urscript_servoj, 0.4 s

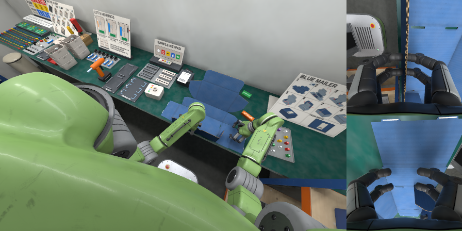R joints 9 -10 53 58 151 124 -50, 503 -204 35, 5 24 -97, -100 1 -5, 48, tips 18 -32 131, 18 32 130, -18 31 131, -18 -32 130. L joints -25 -22 42 90 46 -132 -107, 402 57 43, 11 0 -99, 99 -1 11, 0, tips 18 5 128, 18 -10 127, -18 -9 128, -18 5 130. Torso joints 736. Base. Camera 86 29 764, 42 22 -88, 46 -89 0
servoj([0.1585, -0.1827, 0.9238, 1.0187, 2.6330, 2.1647, -0.8679]) # right
rq_move(158) # right
set_thumb([0.018, -0.032, 0.131]) # right
set_index([0.018, 0.032, 0.130]) # right
set_middle([-0.018, 0.031, 0.131]) # right
set_ring([-0.018, -0.032, 0.130]) # right
servoj([-0.4434, -0.3796, 0.7265, 1.5788, 0.7995, -2.3083, -1.8746]) # left
rq_move(255) # left
set_thumb([0.018, 0.005, 0.128]) # left
set_index([0.018, -0.010, 0.127]) # left
set_middle([-0.018, -0.009, 0.128]) # left
set_ring([-0.018, 0.005, 0.130]) # left
set_torso([0.736])
set_base([0.000, 0.000, 0.0000])

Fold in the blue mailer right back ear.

servoj([0.2731, 0.2593, 0.6415, 0.6945, 2.8335, 2.0116, -0.9264]) # right
rq_move(157) # right
set_thumb([0.018, -0.032, 0.132]) # right
set_middle([-0.018, 0.032, 0.131]) # right
servoj([-0.4439, -0.3708, 0.7050, 1.5727, 0.7826, -2.2823, -1.8962]) # left
set_thumb([0.018, -0.009, 0.118]) # left
set_index([0.018, 0.012, 0.114]) # left
set_middle([-0.018, 0.014, 0.112]) # left
set_ring([-0.018, -0.020, 0.109]) # left
set_base([0.000, 0.000, -0.0005])
